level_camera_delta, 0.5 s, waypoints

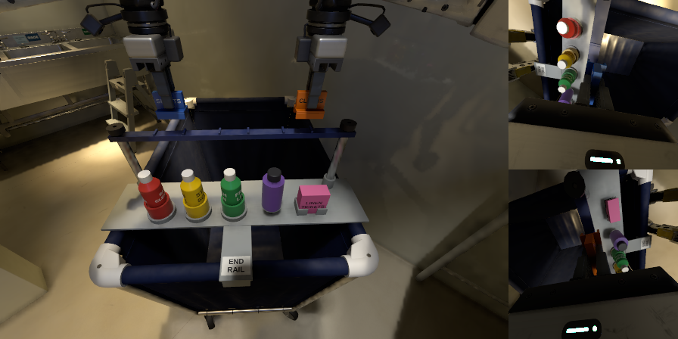R 121 178 418, 0 100 0, 0 0 -100, 11. L -179 178 417, 0 100 0, 0 0 100, 11. Base. Head 0 42. Camera 486, 0 67 74, 100 0 0

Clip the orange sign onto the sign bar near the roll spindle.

R501500500500500500489 L501499500500500500489 B500500516
